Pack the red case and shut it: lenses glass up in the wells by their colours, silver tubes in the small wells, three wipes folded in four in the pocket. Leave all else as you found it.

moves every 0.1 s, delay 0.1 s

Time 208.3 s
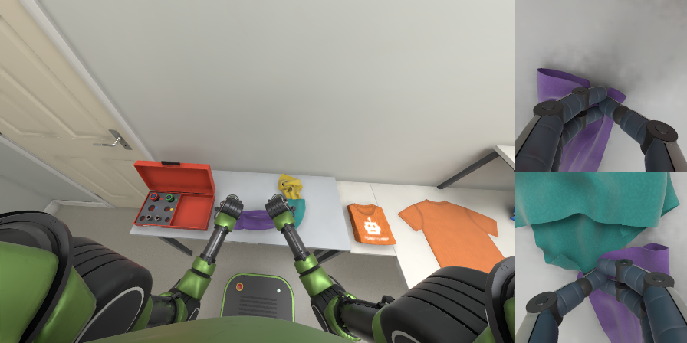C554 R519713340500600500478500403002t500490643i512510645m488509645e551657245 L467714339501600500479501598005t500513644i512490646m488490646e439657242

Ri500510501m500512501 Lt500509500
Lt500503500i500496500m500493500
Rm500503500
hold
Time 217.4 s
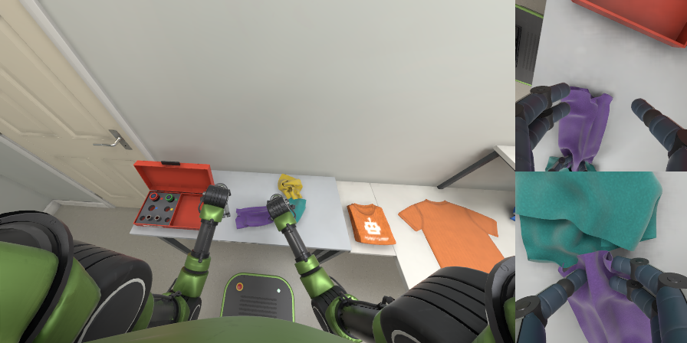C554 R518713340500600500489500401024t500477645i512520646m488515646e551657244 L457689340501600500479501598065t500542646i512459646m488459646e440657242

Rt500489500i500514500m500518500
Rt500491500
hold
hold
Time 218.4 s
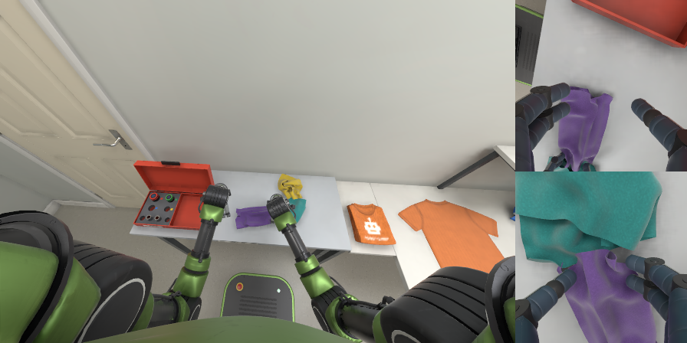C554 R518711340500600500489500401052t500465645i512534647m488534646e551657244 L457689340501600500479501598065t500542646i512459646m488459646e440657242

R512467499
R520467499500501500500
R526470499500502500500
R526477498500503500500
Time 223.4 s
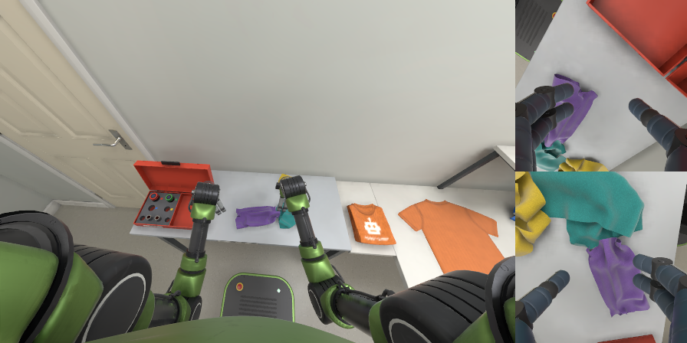C554 R524686347490599496488495401068t500457645i512542647m488542646e549656252 L449681340510599505447501585059t500539646i512463646m488463646e441657242

R488483513498499506500 L484483498502480495500
R488483513498499506500 L484483498502481496500
R488482514498499506500 L484484498502481496500
R489483513498499506500 L484484498502480495500
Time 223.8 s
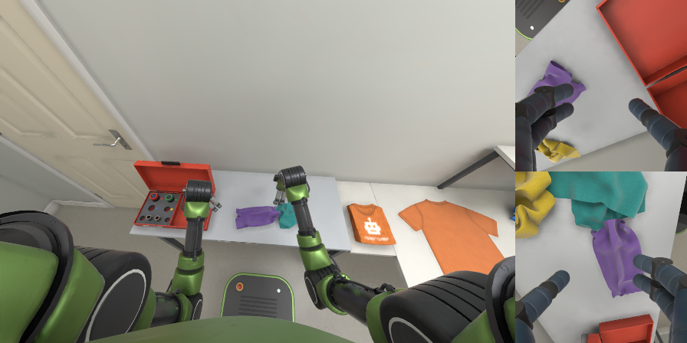C554 R519679352482598493489491401068t500457645i512542647m488542646e547655262 L443675339514598512426503567059t500539646i512463646m488463646e442657244

R489483513498499505500 L484483498502480495500
R489483513498500505500 L484483498502480495500
R488482513498500506500 L484483498502480495500
R489483513498500506500 L484484498502480495500
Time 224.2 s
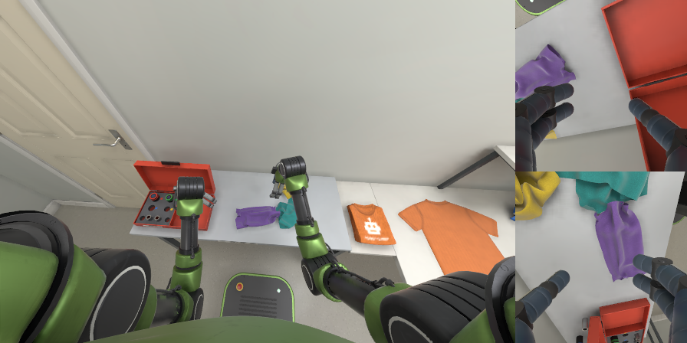C554 R519675353476597490491487401068t500457645i512542647m488542646e550654266 L441670334517597519412507546059t500539646i512463646m488463646e447659242

R489483513498499506500 L485483499502480495500
R489483513499499506500 L485484499502481495500
R490485512499499505500 L486485498502482496500
R491487510499500505500 L488487498502485497500
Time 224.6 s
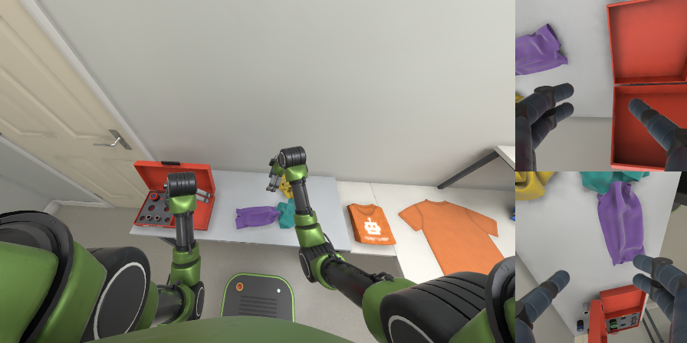C554 R515670357470594487493485401068t500457645i512542647m488542646e549652272 L436665334518595525404511526059t500539646i512463646m488463646e447659245

R493490507 L491490498501488497500
R495493504499500503500 L494493499500492498500
R498495502 L497495499500496499500
L499497499
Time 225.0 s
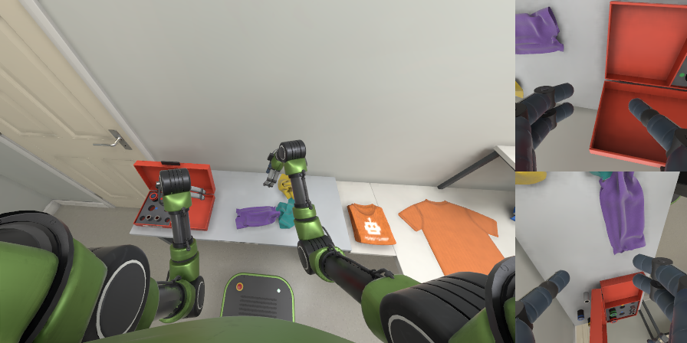C554 R512666361465593486494483402068t500457645i512542647m488542646e548650276 L433662334517594529402515511059t500539646i512463646m488463646e447659247

hold
hold
R500499499
R500495499e500494501 L500495499e500495501
R500486499e500486501 L500486499e500487501
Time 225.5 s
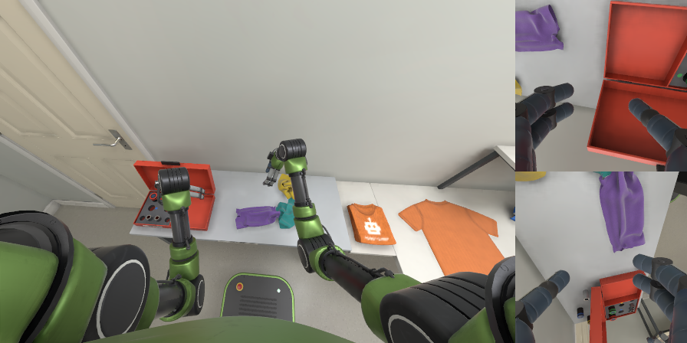C554 R512665361465592486494483402068t500457645i512542647m488542646e548649277 L432661334517594529402515509059t500539646i512463646m488463646e447659248

R500477499e500478501 L500477499e500479502
R501471499e499474502 L501471499e500475504
R501470498e499473503 L501469499e500474505
R501472499e500474502 L501472499e500475503
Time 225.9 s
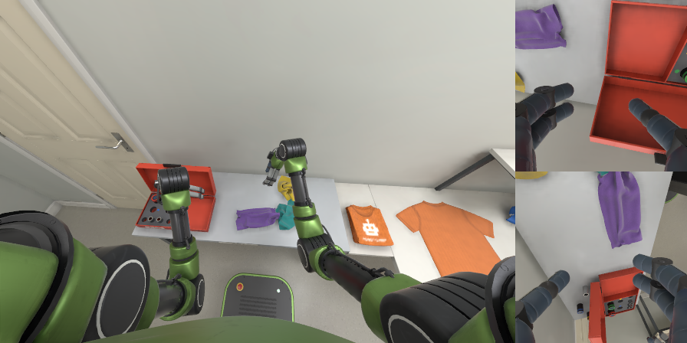C554 R511662361465592486493483402068t500457645i512542647m488542646e546646277 L431657335518594529402515511059t500539646i512463646m488463646e444655250

R500479499e500476500 L500479499e500475498
R500488499e500483499 Le500483496
L500495498
hold
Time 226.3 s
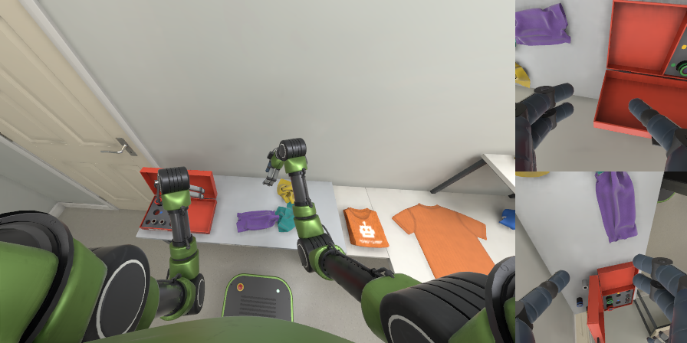C554 R512664362465592486493482402068t500457645i512542647m488542646e547648277 L432660336518594529402515511059t500539646i512463646m488463646e446657249

hold
L501499500
hold
hold
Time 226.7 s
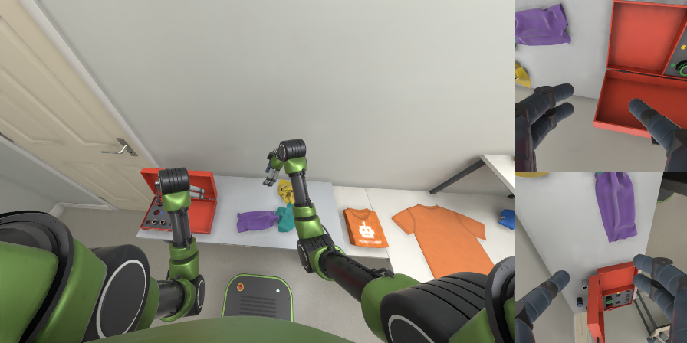C554 R512665362465592486493482402068t500457645i512542647m488542646e548649277 L432660336518594529402515511059t500539646i512463646m488463646e446658249

B501506500
B502516500
L498500499 B504527500
B505537500
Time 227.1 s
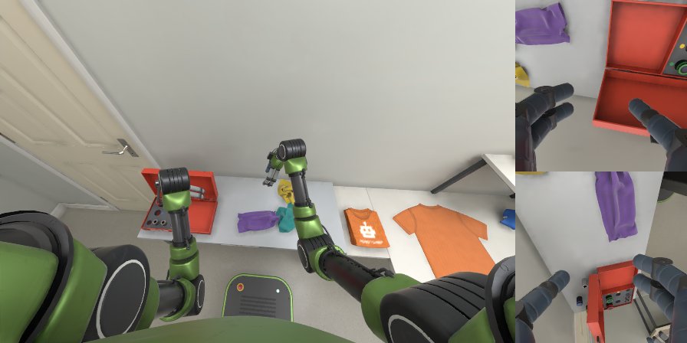C554 R509665362464592486493483402068t500457645i512542647m488542646e541649278 L430660336517594529402514511059t500539646i512463646m488463646e440658251

B506547500
B507553500
B508557500
B509560500
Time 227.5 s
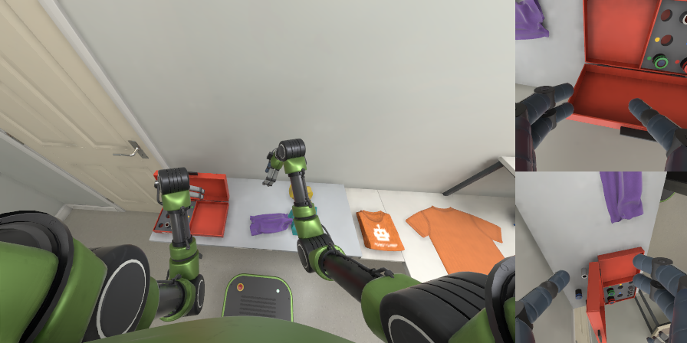C554 R504666363465592486495483402068t500457645i512542647m488542646e538651279 L425662336517594530402515509059t500539646i512463646m488463646e437660250

B509560500
B508557500
B507553500
B506547500
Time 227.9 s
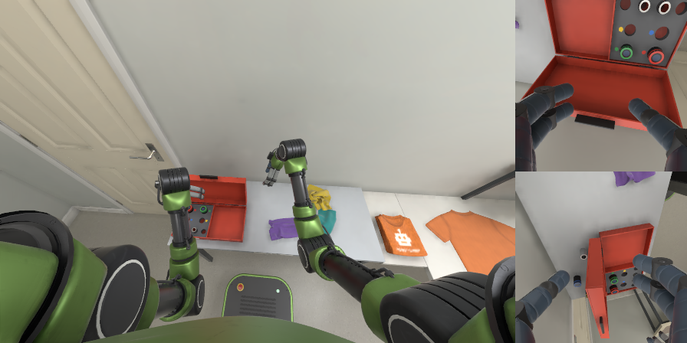C554 R511666360465593486493482402068t500457645i512542647m488542646e547650275 L432662333518594529402515510059t500539646i512463646m488463646e446660247

B505539500
B504530500
B503519500
hold
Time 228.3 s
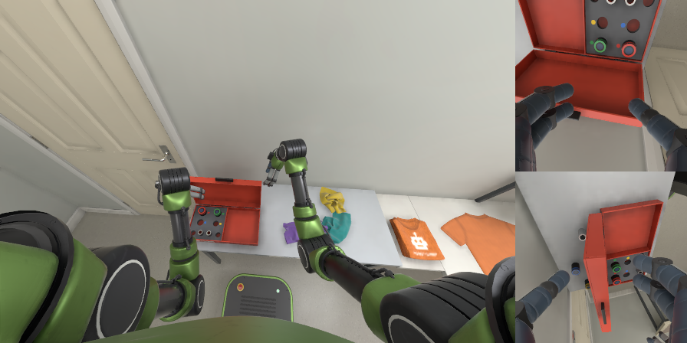C554 R512666363465593486493483402068t500457645i512542647m488542646e549650278 L433661337518594529402515510059t500539646i512463646m488463646e448659250

hold
hold
hold
hold
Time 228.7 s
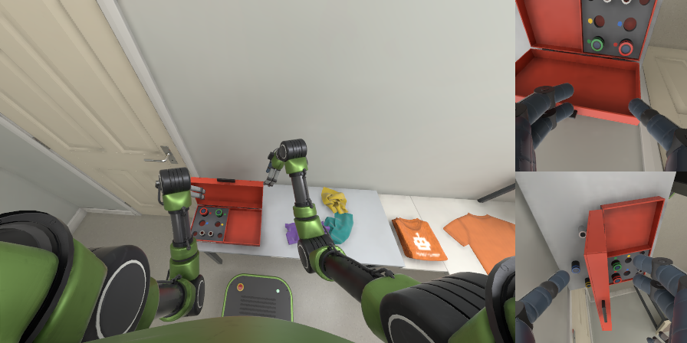C554 R514669360464592486493483402068t500457645i512542647m488542646e549653276 L434664334517594529402515511059t500539646i512463646m488463646e447662248

hold
hold
hold
hold
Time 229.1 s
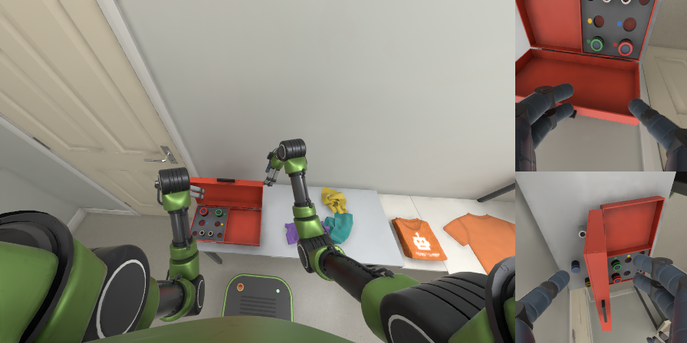C554 R512669361465593486493482402068t500457645i512542647m488542646e548653276 L433665335518594529402515510059t500539646i512463646m488463646e447662248

hold
R499502499
R495505500
R491509500
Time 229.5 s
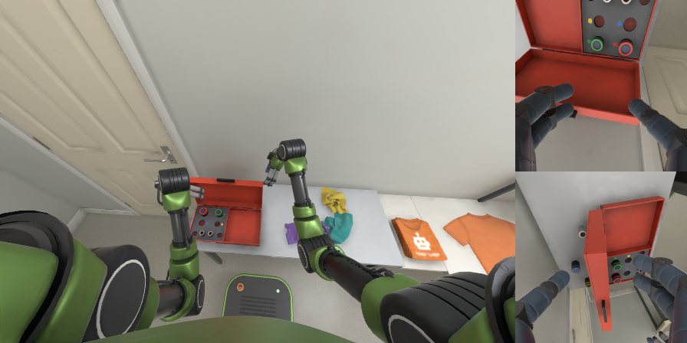C554 R512669361465592486493483402068t500457645i512542647m488542646e548653276 L433664335517594529402515510059t500539646i512463646m488463646e447662248

R488512501
R486515501
R485516501
R485518500
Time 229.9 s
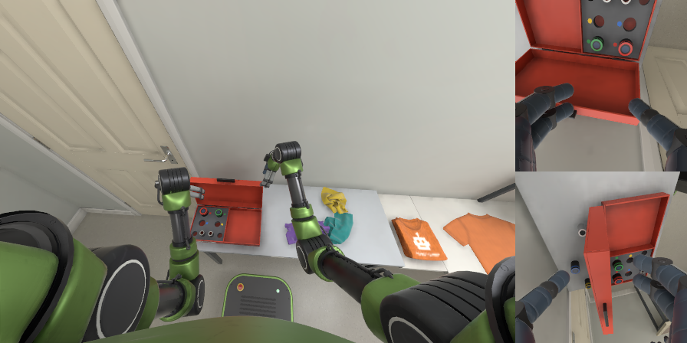C554 R508674362465592486493482402068t500457645i512542647m488542646e547653275 L433665335517594529402515510059t500539646i512463646m488463646e447662248

R486519499500500500500
R487520498
R488520497
R491519497
